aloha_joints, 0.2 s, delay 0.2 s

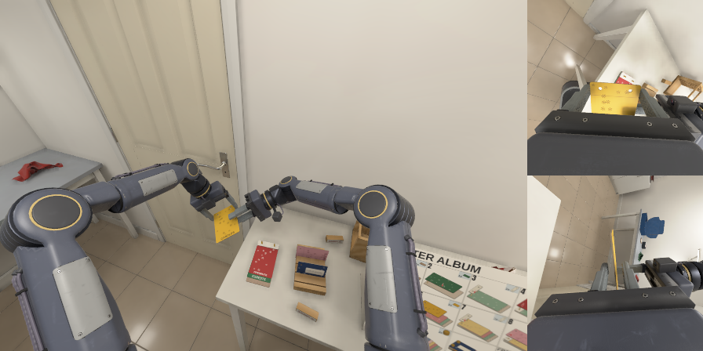R joints 0 62 21 68 31 62 -18, 539 103 214, -23 88 -42, -11 41 91, 25. L joints 18 43 30 78 -19 58 -154, 579 149 207, 11 -41 -91, 22 -88 42, 89. Torso joints 567. Base. Camera 61 1 774, 79 0 -61, 0 -100 0
[0.311, 0.742, 0.527, 1.358, -0.335, 1.017, -2.682, 0.81, -0.006, 1.082, 0.362, 1.190, 0.543, 1.082, -0.314, 0.23, 0.567, 0.000, 0.000, 0.000]

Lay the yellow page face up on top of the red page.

[0.311, 0.742, 0.526, 1.358, -0.336, 1.017, -2.681, 0.64, 0.022, 1.054, 0.359, 1.186, 0.537, 1.126, -0.311, 0.23, 0.567, 0.000, 0.000, 0.000]
